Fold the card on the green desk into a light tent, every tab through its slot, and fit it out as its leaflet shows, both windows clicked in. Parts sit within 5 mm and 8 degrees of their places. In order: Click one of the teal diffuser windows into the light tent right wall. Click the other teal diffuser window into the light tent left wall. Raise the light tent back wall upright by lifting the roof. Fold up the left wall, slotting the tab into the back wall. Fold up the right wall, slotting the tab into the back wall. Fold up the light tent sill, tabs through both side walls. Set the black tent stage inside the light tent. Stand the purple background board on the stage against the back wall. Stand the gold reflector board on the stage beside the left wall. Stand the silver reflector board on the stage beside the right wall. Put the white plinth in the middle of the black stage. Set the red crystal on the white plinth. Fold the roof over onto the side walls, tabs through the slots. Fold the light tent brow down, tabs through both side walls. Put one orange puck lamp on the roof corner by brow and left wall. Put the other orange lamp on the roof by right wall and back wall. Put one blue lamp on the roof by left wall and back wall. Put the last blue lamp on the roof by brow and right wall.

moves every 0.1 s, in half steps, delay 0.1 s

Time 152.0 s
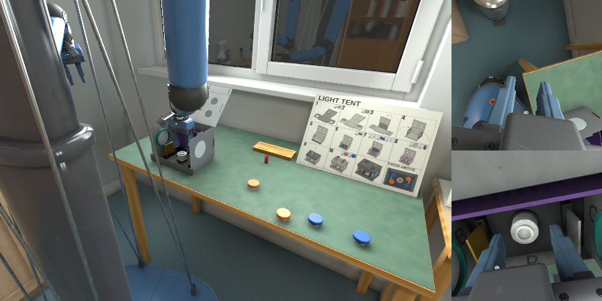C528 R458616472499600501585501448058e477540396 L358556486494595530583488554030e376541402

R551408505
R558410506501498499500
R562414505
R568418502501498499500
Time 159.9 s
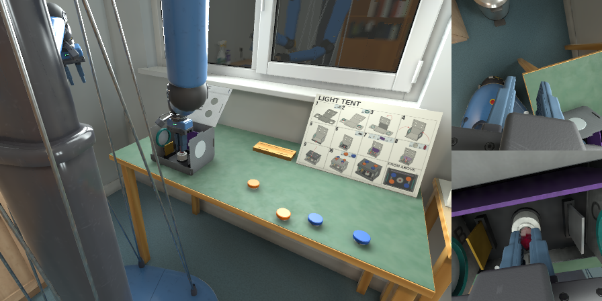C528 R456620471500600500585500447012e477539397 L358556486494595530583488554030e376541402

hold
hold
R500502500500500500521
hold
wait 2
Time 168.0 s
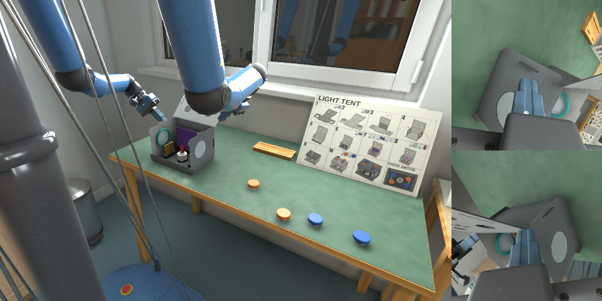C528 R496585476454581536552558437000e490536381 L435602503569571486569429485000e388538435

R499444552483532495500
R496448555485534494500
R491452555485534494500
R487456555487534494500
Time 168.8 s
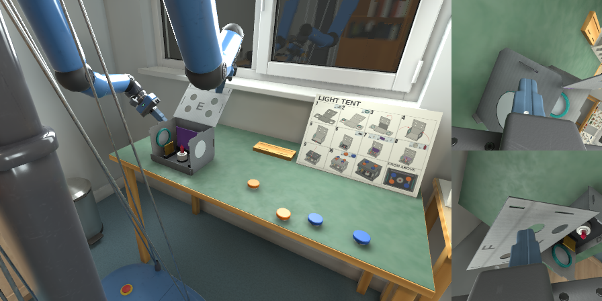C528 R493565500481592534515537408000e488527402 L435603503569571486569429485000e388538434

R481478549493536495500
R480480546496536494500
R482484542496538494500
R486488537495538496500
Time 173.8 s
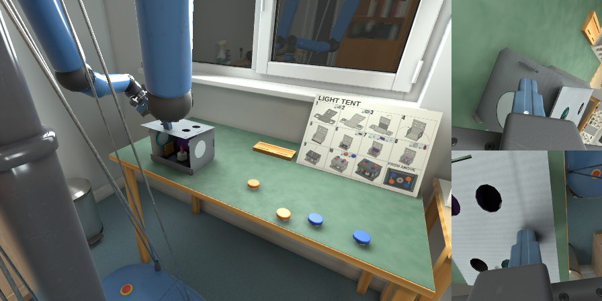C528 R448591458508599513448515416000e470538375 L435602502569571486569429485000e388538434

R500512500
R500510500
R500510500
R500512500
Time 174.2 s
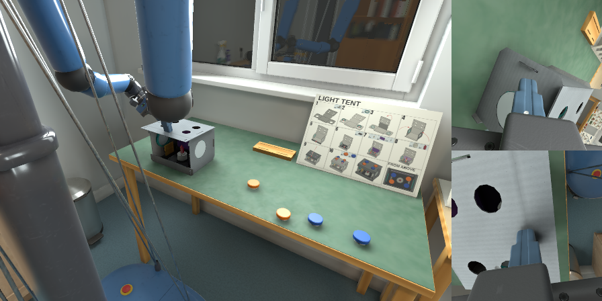C528 R448593458508599513448515416000e470538375 L435602502569571486569429485000e388538434

R500512500
R501510498499500502500
R501512498
hold
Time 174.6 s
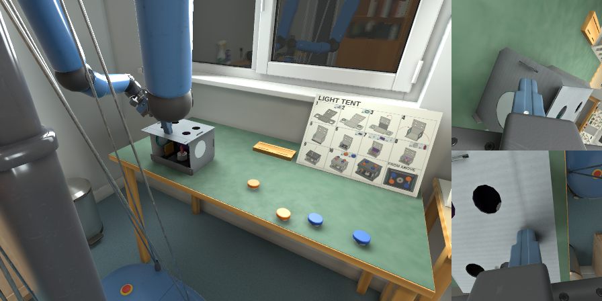C528 R448595458507599513448515416000e470538375 L435602502569571486569429485000e388538434

R500500500
hold
hold
hold
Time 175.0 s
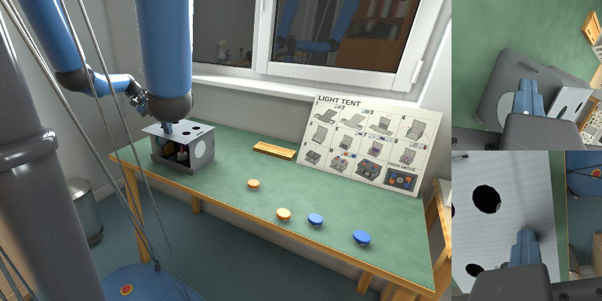C528 R448595458507599512448514416000e470538375 L435603503569571486569429485000e388538434

hold
hold
R505484498498500499540
R513470495495500502540
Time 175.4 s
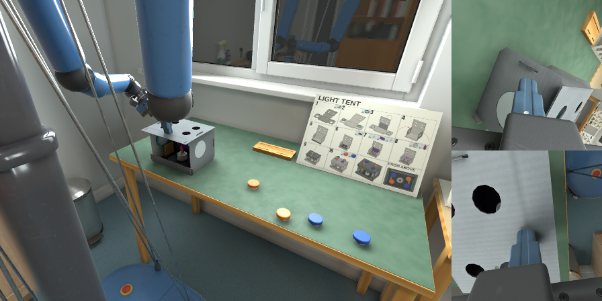C528 R448595458507599512448514416000e470538375 L435602502569571486569429485000e388538434

R538472484488500508540
R558482473480500511540
R555492474481500509500
R541498481486500507500
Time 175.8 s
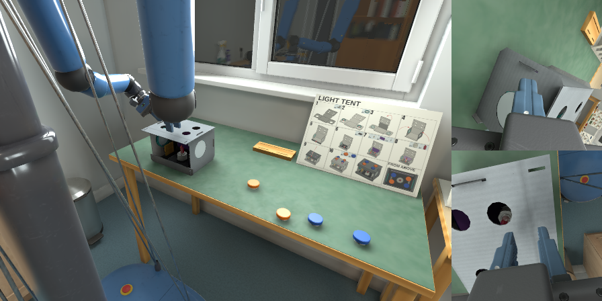C528 R455589454502600503447504415036e472539375 L435602503569571486569429485000e388538435

R521500492
R505500498497500501500
hold
hold
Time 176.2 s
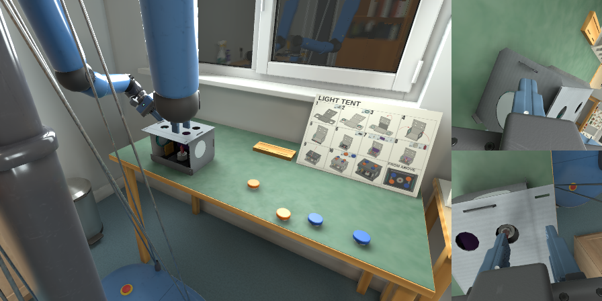C528 R461589452498600497447497415047e474539375 L435603503569571486569429485000e388538434

R500512500
R500522500
R500524500
R500522500
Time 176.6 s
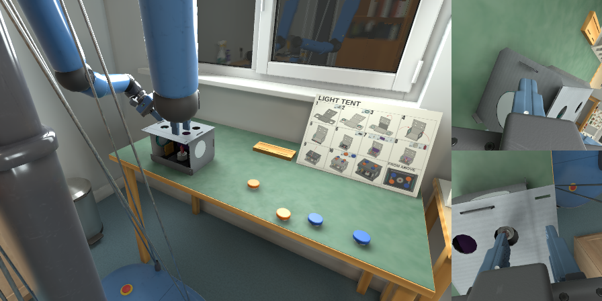C528 R461592452499600497447496415047e474539375 L435602502569571486569429485000e388538434

R500518500
R500514500
R500508500
hold
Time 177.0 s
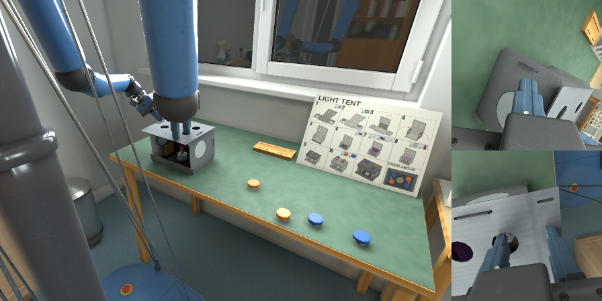C528 R461595452499600497447497415047e474539375 L435602502569571486569429485000e388538434

hold
R500512500506500496500
R500520500512500492500
R500526500517500490500
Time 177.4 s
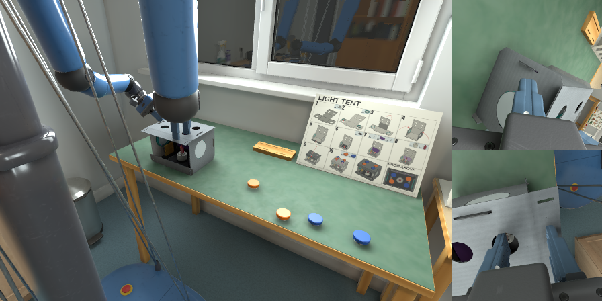C528 R461596452499600498447498415047e474539374 L435602502569571486569429485000e388538434

R500532500517500490500
R502532501517500490500
R503526503515500491481
R503518503
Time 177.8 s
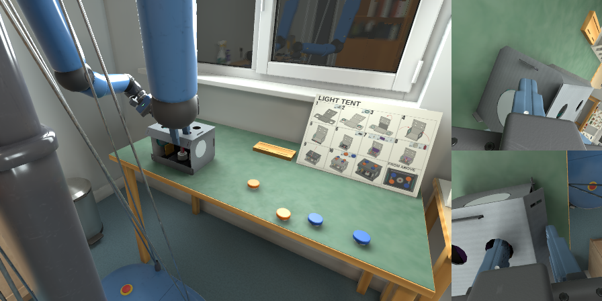C528 R460600452506599510448512416048e474540368 L435602502569571486569429485000e388538435

R504510502
R503506503
R504506502
hold
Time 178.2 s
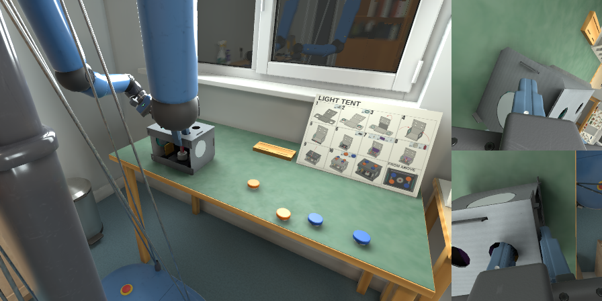C528 R461601453508599513448515416034e474540368 L435602502569571486569429485000e388538435

R503504503
R503504503501502498505
hold
hold
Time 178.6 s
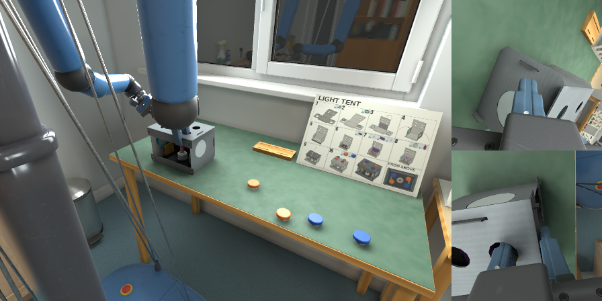C528 R461601454507599512448514416034e474540369 L435602502569571486569429485000e388538434

R502504501503500497500
hold
hold
hold
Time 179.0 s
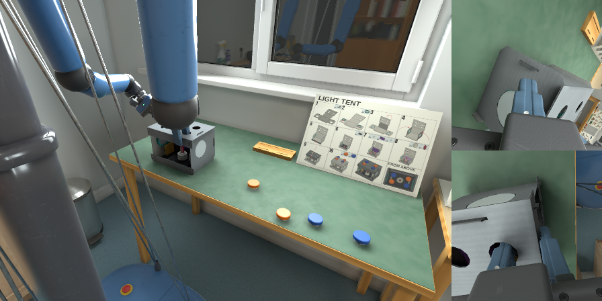C528 R461601454507599512448514416034e474540369 L435602502569571486569429485000e388538434

hold
R502504501503500497514
R501504498503500497508
R499506497
R499504497501500498500
R501492498497500501500
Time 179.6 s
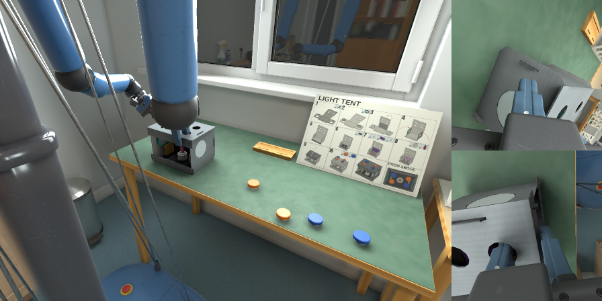C528 R461602453508599513448515416047e474540368 L435602502569571486569429485000e388538434

R499480497491500505500
R499462502485500509500
R498452499482500512500
R499460497483500510500
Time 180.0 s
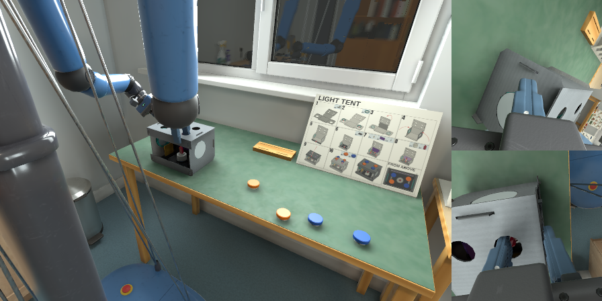C528 R461596453503600505447506415041e474539372 L435602503569571486569429485000e388538434

R499472497488500508500
R500484500494500504500
hold
hold
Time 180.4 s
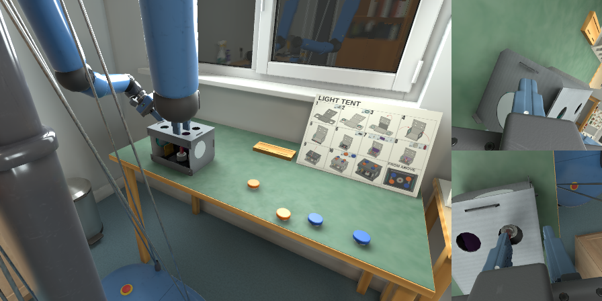C528 R461591453498600497447497415042e474539375 L435603503569571486569429485000e388538434

hold
R519496497500494500522
R539492495500486500500
R563490490500478500500
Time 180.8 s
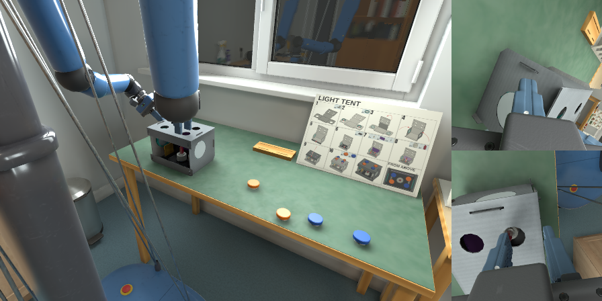C528 R464590452498600497450497413042e474539375 L435602503569571486569429485000e388538434

R581488485500472500500
R591492481500468500500
R593498477498466499500
R590506469498466499500
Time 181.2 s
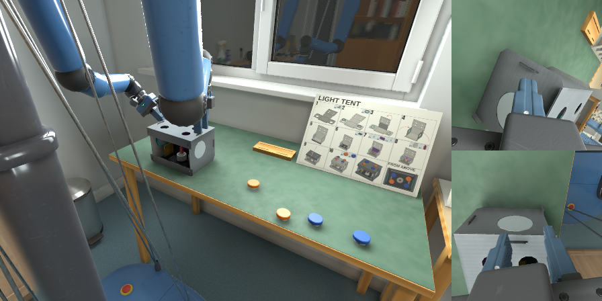C528 R482588449498600497470497405050e478539372 L435602502569571486569429485000e388538435

R587510466501466498500
R585516460501466498500
R584520456500468500500
R581526454502468501500
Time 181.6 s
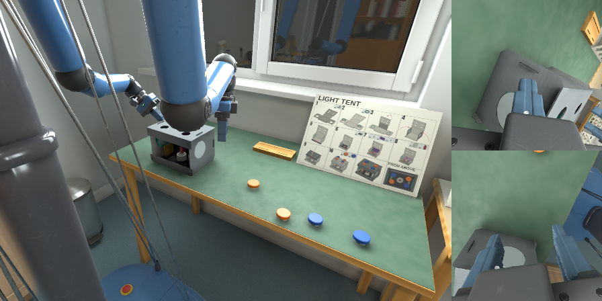C528 R503592440499600497499497400064e480540365 L435602503569571486569429485000e388538435

R575530452503466499500
R571530452503466499500
R565530452503470499500
R549526462503476497500
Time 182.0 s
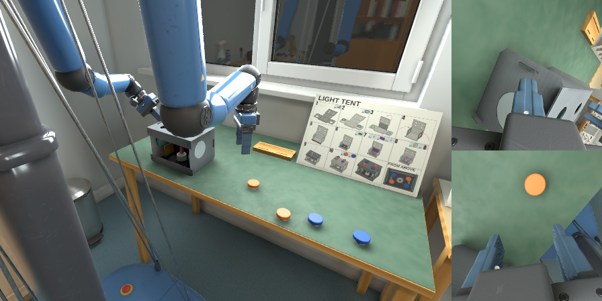C528 R517597430499600499521499402064e480541361 L435602502569571486569429485000e388538434

R533518475502482496500
R516508487
R506502496500498500500
hold
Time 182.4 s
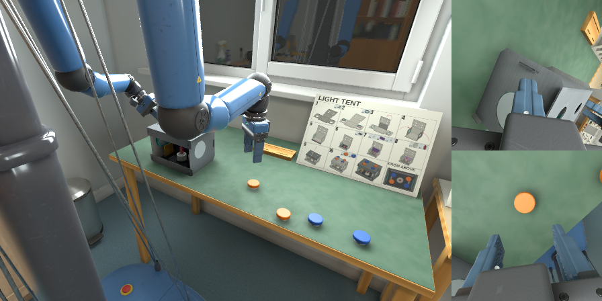C528 R523601426500600500531500405064e480541359 L435602502569571486569429485000e388538434

hold
L500500500
R500510500e498510499 L500510500e500510500
R500526500e498526499 L500524500e500526500
R498534499e498536499 L500534500e501536498
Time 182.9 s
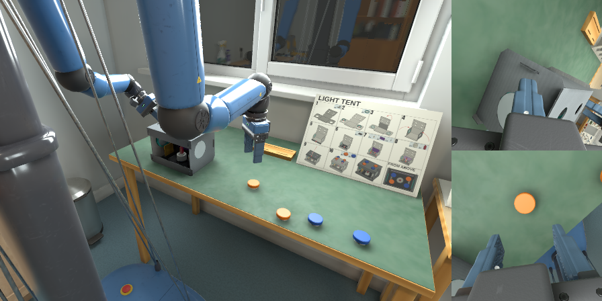C528 R523602426500600500531500405064e480542359 L435603503569571486569429485000e388539435

R499532502e498534499 L500532500e501534498
R499520502e500522500 L500520500e500522500
R500506500
hold
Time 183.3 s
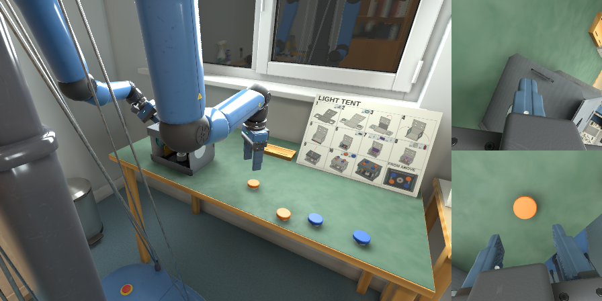C528 R523608426500600500531500405064e480548359 L435610503569571486569429485000e388546434

hold
hold
hold
R500520500
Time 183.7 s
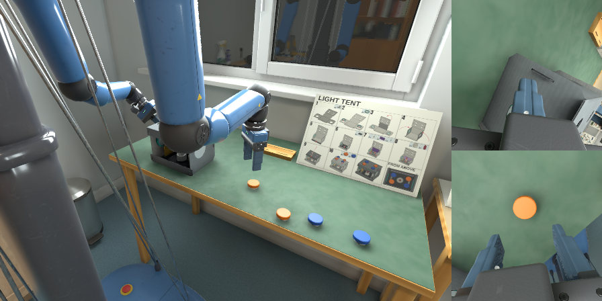C528 R523608426500600500531500405064e480548359 L435610502569571486569429485000e388546435

R500540500
R500546500
R502540501
R500524500
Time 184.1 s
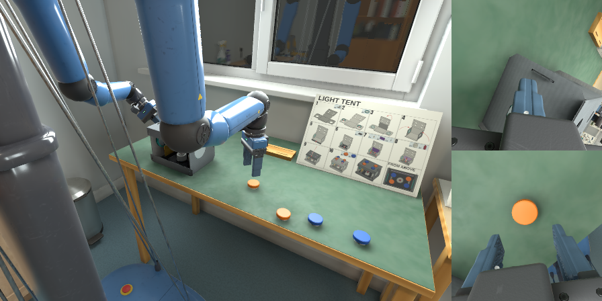C528 R523615426500600500531500405064e480548359 L435610503569571486569429485000e388546435

R500508500
hold
hold
R506510502
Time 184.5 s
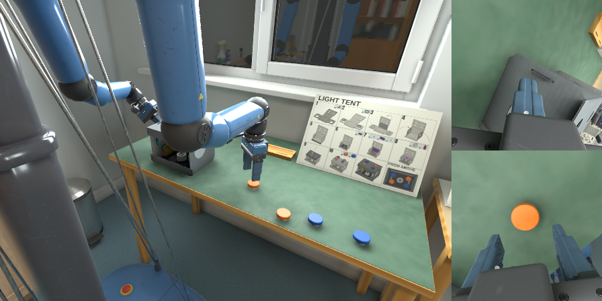C528 R524619426500600500531500405064e480548360 L435610503569571486569429485000e388546435

R512524503
R514528504
R512528503
R506526502
